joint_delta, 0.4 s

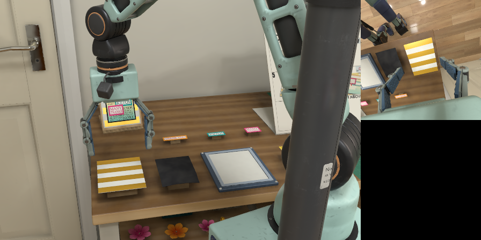R joints -32 17 -1 110 0 53 44, 403 225 907, -1 -1 -100, 22 97 -1, 114. Torso joints 263. Camera -383 443 1355, 82 -38 -43, -43 -90 0

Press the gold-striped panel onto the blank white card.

R496530502518502448511500
